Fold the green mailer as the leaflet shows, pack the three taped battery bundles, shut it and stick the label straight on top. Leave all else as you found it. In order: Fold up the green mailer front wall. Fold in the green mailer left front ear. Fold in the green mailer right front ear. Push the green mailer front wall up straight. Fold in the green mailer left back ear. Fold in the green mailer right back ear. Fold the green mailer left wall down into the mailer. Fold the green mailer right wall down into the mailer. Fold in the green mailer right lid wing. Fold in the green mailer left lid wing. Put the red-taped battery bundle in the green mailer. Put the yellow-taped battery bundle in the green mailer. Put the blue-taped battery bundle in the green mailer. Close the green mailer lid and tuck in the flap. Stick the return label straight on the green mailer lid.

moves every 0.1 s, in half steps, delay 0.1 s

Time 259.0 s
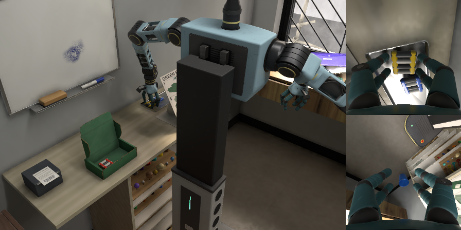C533 R640700581484598513402485486045t519469631i519531631m481530631r481469631e658645498 L467746664500600500441500581053t518535631i519465631m481465631r481535631e461625624

Lt500495500i500505500m500505500r500495500
Lt501500500i500500501m500505500r500499500
Lt500497500i500505500r500495499
Lt500491498i500515497m500514497r500485497
Lt500484496i500525493m500523494r500475493
Lt500483496i500526493m500525493r500474493
Li500525493
hold
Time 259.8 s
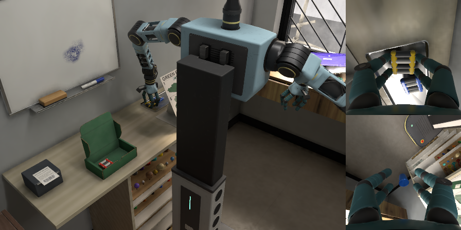C533 R640700581484598513402485486045t519469631i519531631m481530631r481469631e658645498 L467746664500600500441500581045t519530630i519469631m481469631r481531631e461625624

hold
L501454496
L498410493
L487378481
L474374463500498500500
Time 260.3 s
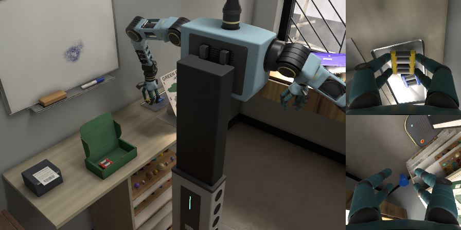C533 R640700581484598513402485486045t519469631i519531631m481530631r481469631e658645498 L467738664500600501441499581045t519530630i519469631m481469631r481531631e459620624

L465392442497486500500
L458414429497474500500e476402460
L462444424498464499500
L467468428498456499500
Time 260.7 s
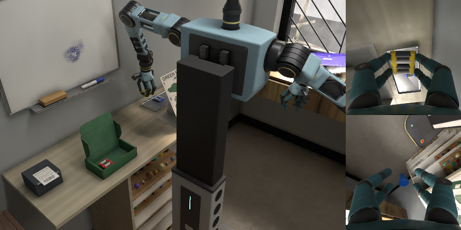C533 R640700581484598513402485486045t519469631i519531631m481530631r481469631e658645498 L461721656499600501435499576045t519530630i519469631m481469631r481531631e454601619

L474484431498452499500
L477494437498452499500
L480496439498452499500
L480498439498452499500
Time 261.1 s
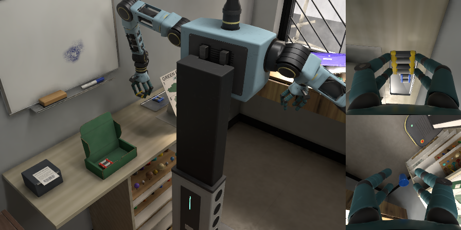C533 R640700581484598513402485486045t519469631i519531631m481530631r481469631e658645498 L457718645500600500417499556045t519530630i519469631m481469631r481531631e453593615

L482498441500452500500
L482498438500452500500
L484498438500452500500
L487500434498452499500
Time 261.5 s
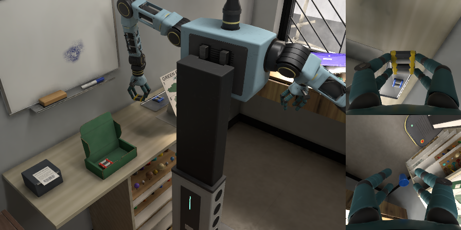C533 R640700581484598513402485486045t519469631i519531631m481530631r481469631e658645498 L454718636500600500405500532045t519530630i519469631m481469631r481531631e453590614

L491500430498452499500
L495502425500452500500
L505502416499452502500e556502567
L514504405497454500500e553512565
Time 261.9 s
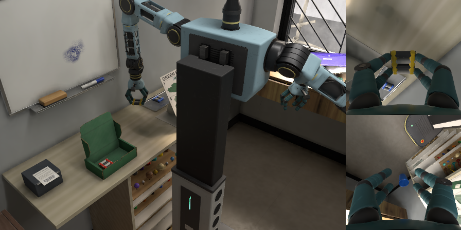C533 R640700581484598513402486486045t519469631i519531631m481530631r481469631e658645498 L452719625500600500400500505045t519530630i519469631m481469631r481531631e456588617

L522506396497454500500
L525508388500452500500
L526508384500452500500
L526506381500452500500
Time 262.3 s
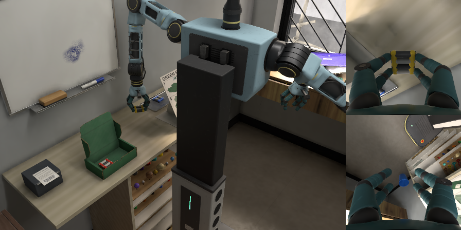C533 R640700581484598513402485486045t519469631i519531631m481530631r481469631e658645498 L456720608500600500403500478045t519530630i519469631m481469631r481531631e463590625

L525506380499452502500
L520508379499452502500
L510510373499454502500
L497512367500458500500
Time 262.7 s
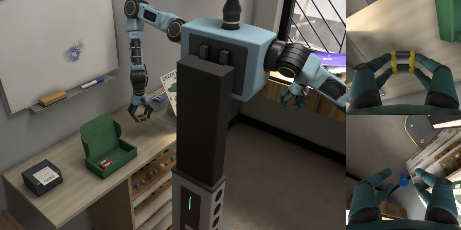C533 R640700581484598513402485486045t519469631i519531631m481530631r481469631e658645498 L459722589500600500412500452045t519530630i519469631m481469631r481531631e460597625

L485512362500460500500
L473512360500462500500
L464514366498466499500
L453514369498470499500
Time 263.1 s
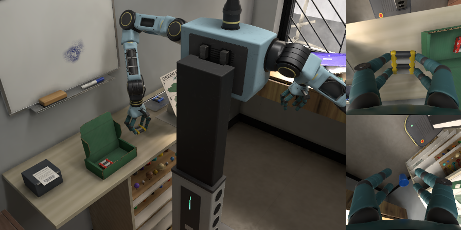C533 R640700581484598513402485486045t519469631i519531631m481530631r481469631e658645498 L457724567500600500426500433045t519530630i519469631m481469631r481531631e454610619

L434514382499478502500
L416516398499484502500i501526492
L404534428
L405556457
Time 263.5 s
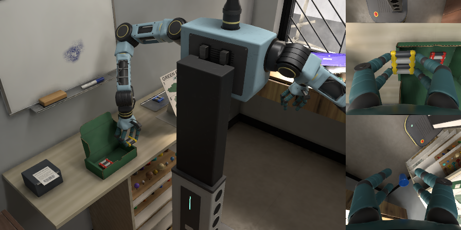C533 R640700581484598513402485486045t519469631i519531631m481530631r481469631e658645498 L446727549500600500435500424045t519530630i519469631m481469631r481531631e449623609

L427580481499498502500
L456590497
L482580503
L495558503
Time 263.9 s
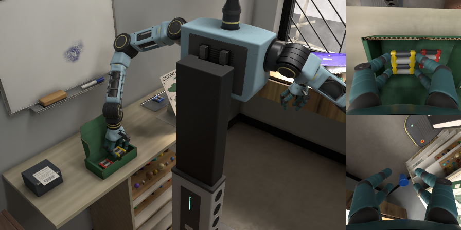C533 R640700581484598513402485486045t519469631i519531631m481530631r481469631e658645498 L434739545501600500436500423045t519530630i519469631m481469631r481531631e448632600

L500532503
hold
hold
L500502500
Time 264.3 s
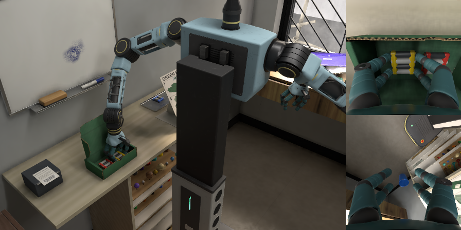C533 R640700581484598513402485486045t519469631i519531631m481530631r481469631e658645498 L434745545500600499436500423045t519530630i519469631m481469631r481531631e449636597

hold
hold
Lt500492498i500513497m500513497r500487497
Lt500499500i500500499m500499500r500499500
Lt500502500i500498500m500498500r500502500
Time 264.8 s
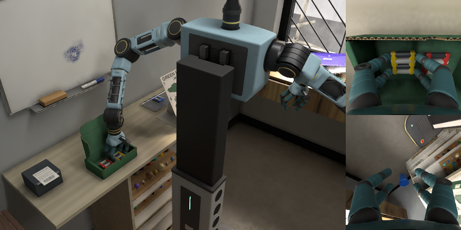C533 R640700581484598513402485486045t519469631i519531631m481530631r481469631e658645498 L434745545500600499436499423046t519530630i519468631m481469631r481531631e449636597

Lt500504500i500496500m500496500r500504500
Lt500505500i500497500m500497500r500504500
Lm500497500
hold
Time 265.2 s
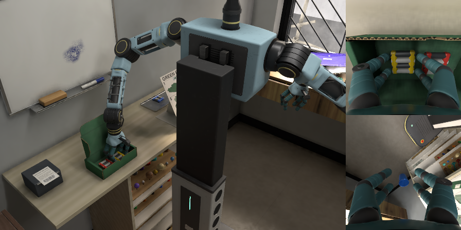C533 R640700581484598513402485486045t519469631i519531631m481530631r481469631e658645498 L434745545500600499436499423054t519535630i519465631m481465631r481535631e449636597

Lr500502500
hold
Lr500501500
L504476498
L508434496
L528404500
L559400507
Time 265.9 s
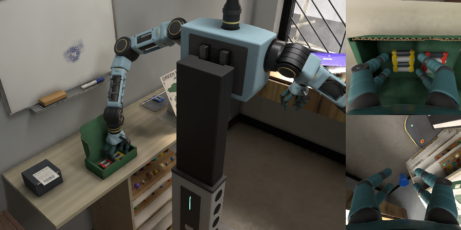C533 R640700581484598513402486486045t519469631i519531631m481530631r481469631e658645498 L435742545500600499436499423056t519536631i519464631m481464631r481536631e448634599

L586418528501502498500
L599442554501506498500
L593462583501512498500
L578476607501520498500
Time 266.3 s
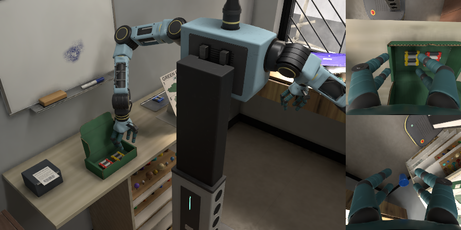C533 R640700581484598513402486486045t519469631i519531631m481530631r481469631e658645498 L446727549499600499435499424056t519536631i519464631m481464631r481536631e449624608

L559482622501528498500
L546482632501534498500
L533484635501538498500
L524484637501540498500
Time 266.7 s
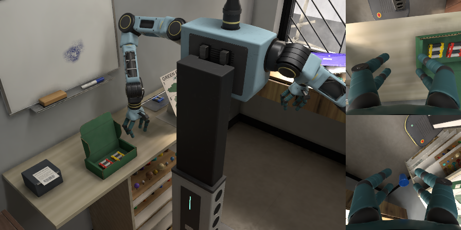C533 R640700581484598513402486486045t519469631i519531631m481530631r481469631e658645498 L457724568499600499425499433056t519536631i519464631m481464631r481536631e453612618

L511486634501544498500
L495486628501546498500
L484488622501548498500
L474488616501548498500e528450513
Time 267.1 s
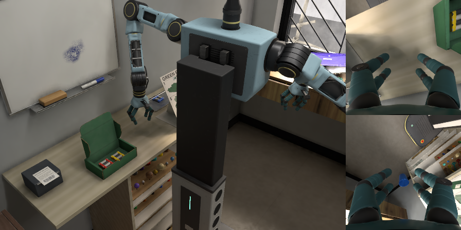C533 R640700581484598513402485486045t519469631i519531631m481530631r481469631e658645498 L459721590499600500412499453056t519536631i519464631m481464631r481536631e459598624

L470490613501548498500e522458508
L469490612501550498500
L474490603500546500500
L481490588500538500500
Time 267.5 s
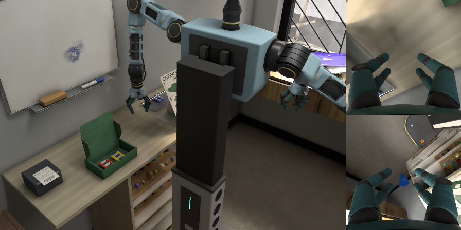C533 R640700581484598513402485486045t519469631i519531631m481530631r481469631e658645498 L455720609500600500402500479056t519536631i519464631m481464631r481536631e463591626

L488492571502530501500
L489492563503526503500e460492454
L501492574502530501500e454500446
L516492594502538501500
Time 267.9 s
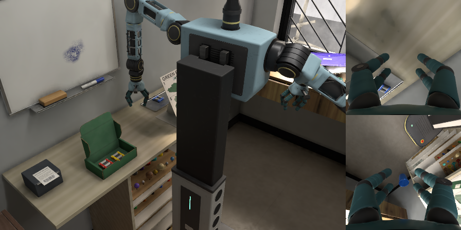C533 R640700581484598513402485486045t519469631i519531631m481530631r481469631e658645498 L453719623500600500400500499056t519536631i519464631m481464631r481536631e460588621

L535492608500544500500
L549490619501548498500
L556488623501548498500
L561488624501550498500
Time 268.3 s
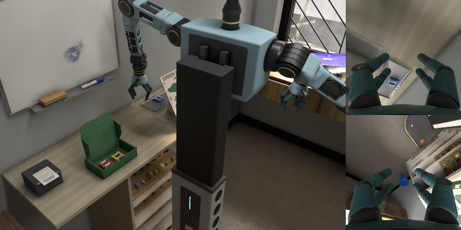C533 R640700581484598513402485486045t519469631i519531631m481530631r481469631e658645498 L457718639499600500403499522056t519536631i519464631m481464631r481536631e455590616

L561490624500548500500
L562494622500548500500
L562514617503542500500
L561542605503534500500
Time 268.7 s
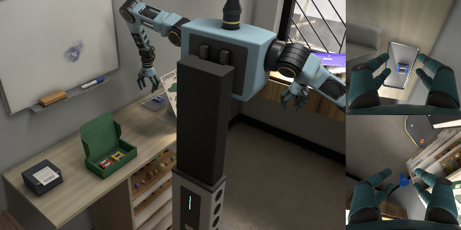C533 R640700581484598513402485486045t519469631i519531631m481530631r481469631e658645498 L467716660500600499413500549056t519536631i519464631m481464631r481536631e455598619

L556574589503522500500
L552598569
L538586545
L522554521
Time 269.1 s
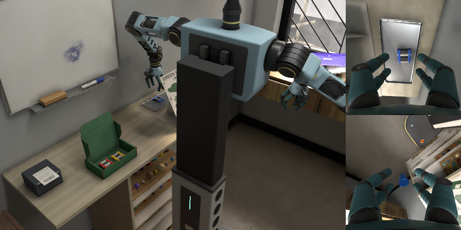C533 R640700581484598513402486486045t519469631i519531631m481530631r481469631e658645498 L476726677501600499421501562056t519536631i519464631m481464631r481536631e459617624

L509522505
hold
hold
L500500497
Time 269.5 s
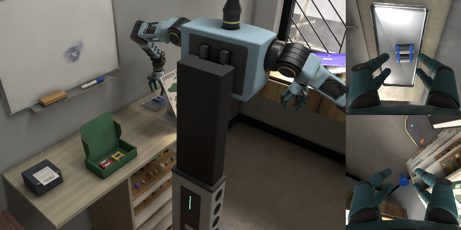C533 R640700581484598513402485486045t519469631i519531631m481530631r481469631e658645498 L479733680500600499422500562056t519536631i519464631m481464631r481536631e463625626

L500506497
L495524496
L495542493
L495554493502498501500
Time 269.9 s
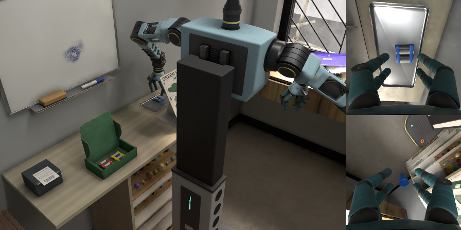C533 R640700581484598513402485486045t519469631i519531631m481530631r481469631e658645498 L479734680500600500422500562056t519536631i519464631m481464631r481536631e463626626

L498554493
L498548496
L498536496
L500522497
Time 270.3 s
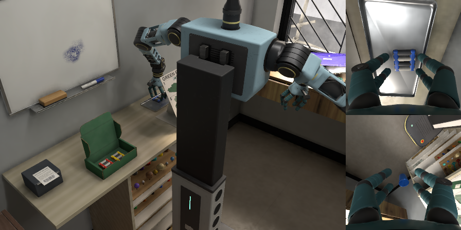C533 R640700581484598513402485486045t519469631i519531631m481530631r481469631e658645498 L478743679500600500421500561056t519536631i519464631m481464631r481536631e467634626

hold
hold
hold
Lt500498500i500503500m500502500r500498500
Lt500495500i500505500m500505500r500495500
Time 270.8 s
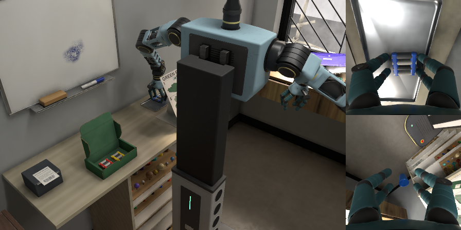C533 R640700581484598513402485486045t519469631i519531631m481530631r481469631e658645498 L478746679500600500421499561056t519536631i519464631m481464631r481537631e468636626

hold
Lt500495500i500505500m500505500r500495500
Lt500500501i500500501m500505500r500495500
Lm500505500r500500499
Lt500496499i500507499m500507499r500493499
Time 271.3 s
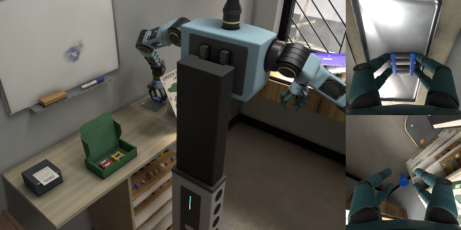C533 R640700581484598513402485486045t519469631i519531631m481530631r481469631e658645498 L478746679500600500421500561049t519532631i519467631m481468631r481533631e468636626

Lt500488498i500517497m500516497r500483497
Lt500482496i500526493m500524493r500473493
Li500526493m500526493
Lm500526492
Lt500485496i500526492
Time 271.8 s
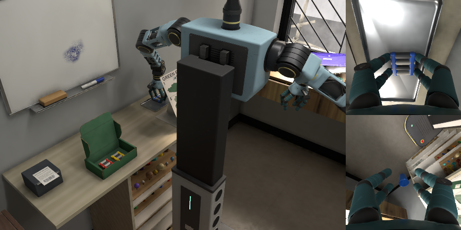C533 R640700581484598513402485486045t519469631i519531631m481530631r481469631e658645498 L478746679500600500421500561045t519530631i519468631m481469631r481531631e468636626

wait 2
R509490479505486494500 L500454497
R518480463510472488500 L500410497
R527472449513462482500 L501372496
R529470443514458480500 L505358491
R530470442514456480500 L507356488
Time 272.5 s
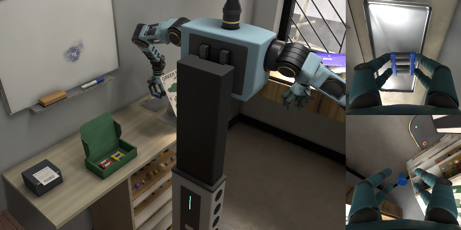C533 R642698577487598515404492474045t519469631i519531631m481530631r481469631e660641492 L478736679499600501421499561045t519530631i519468631m481469631r481531631e463627626

R531470445514456480500 L509356489
R531470445514456480500 L511356491
R529472449513460482500 L511358491e476410470
R519480461509470486500 L513358487
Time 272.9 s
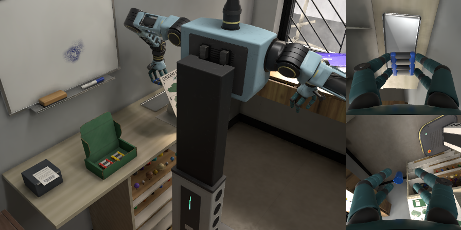C533 R647693569494598521413506451045t519469631i519531631m481530631r481469631e661632481 L479712678499600501421499561045t519530631i519468631m481469631r481531631e457608623

R511490478505484494500 L517360483498502499500
L530366473498504499500
L546376463498506499500
L568394450498508499500
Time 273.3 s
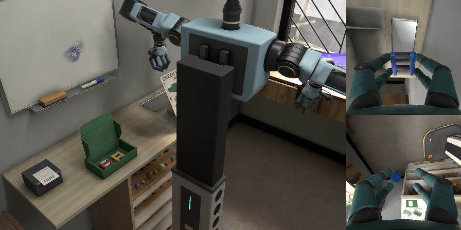C533 R650691564497597524420512441045t519469631i519531631m481530631r481469631e661626475 L482690676499600501421499562045t519530631i519468631m481469631r481531631e454594617

L585412438497510500500
L599434429497512500500
L607452422497514500500
L611466420498514499500
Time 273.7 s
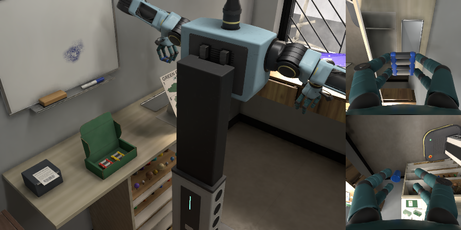C533 R650691564497597524420512441045t519469631i519531631m481530631r481469631e661626475 L495675667499600501425499566045t519530631i519468631m481469631r481531631e453586612

L615476421498514499500
L616486420498514499500e509544536
L618492421498516499500e513570550
L618498421500516497500e521598559
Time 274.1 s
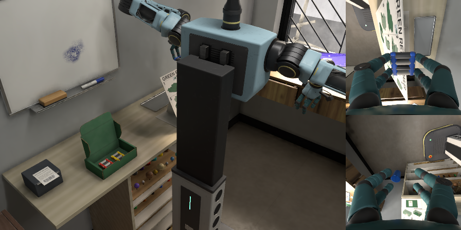C533 R650691564497597524420512441045t519469631i519531631m481530631r481469631e661626475 L513670655499600501430499572045t519530631i519468631m481469631r481531631e454588614

L617502423500514497500
L618504424500514497500
L618506424500514497500
L619506423501514498500
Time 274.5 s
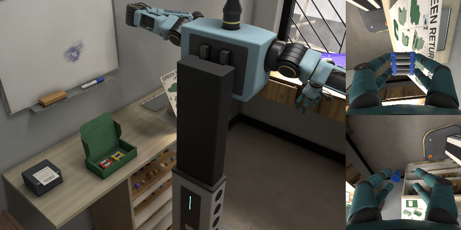C533 R650691564497597524420512441045t519469631i519531631m481530631r481469631e661626475 L532671642499600500437499577045t519530631i519468631m481469631r481531631e459607625

L619506423501514498500
L621506421500514500500e642606545
L621506421500514500500e643560544
L618504421500516500500e642522543
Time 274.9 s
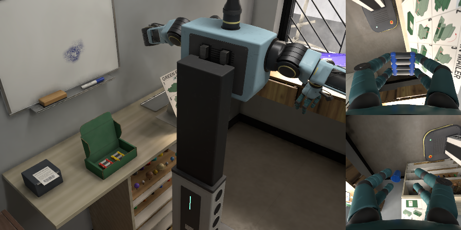C533 R650691564497597524420512441045t519469631i519531631m481530631r481469631e661626475 L552672630500600501443499582045t519530631i519469631m481469631r481531631e478633633

L617506423500516497500e638498537
L617506423500516497500e639484530
R497498497 L608506426500514497500e633486515
L576504446
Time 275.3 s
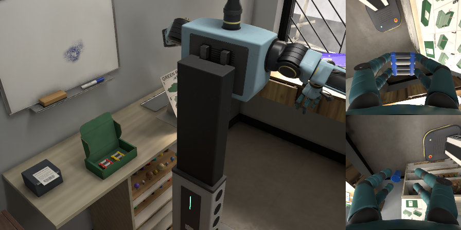C533 R650691564497597524420512441045t519469631i519531631m481530631r481469631e661626475 L572673617499600501450499587045t519530631i519469631m481469631r481531631e501636640

hold
L512500489498502499500
hold
hold
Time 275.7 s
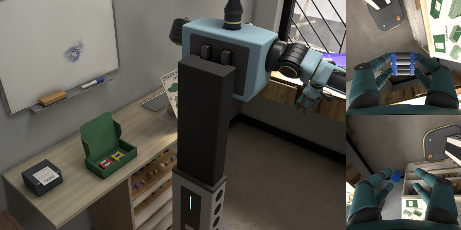C533 R651691564497597524420512441045t519469631i519531631m481530631r481469631e661626475 L582674611499600501454499589045t519530631i519469631m481469631r481531631e514635640

hold
B497500504
B489499514
B477498530
